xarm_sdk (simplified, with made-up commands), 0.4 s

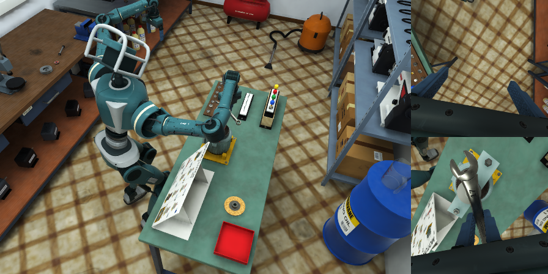R 430 -346 1101, 0 0 -100, 98 -20 0, 17. L 490 382 1169, -1 0 -100, -8 100 0, 110. Base. Camera -413 -1063 2150, 45 47 -76, 75 -66 4
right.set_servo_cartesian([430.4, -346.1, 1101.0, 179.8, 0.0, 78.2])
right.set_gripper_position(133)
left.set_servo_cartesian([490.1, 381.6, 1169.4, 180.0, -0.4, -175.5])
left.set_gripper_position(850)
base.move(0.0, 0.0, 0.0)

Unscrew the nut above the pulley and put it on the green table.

right.set_servo_cartesian([430.3, -346.5, 1101.4, 179.8, 0.0, 78.2])
right.set_gripper_position(0)
left.set_servo_cartesian([490.0, 381.7, 1169.5, 180.0, -0.4, -175.5])
base.move(3.1, 6.8, -2.9)
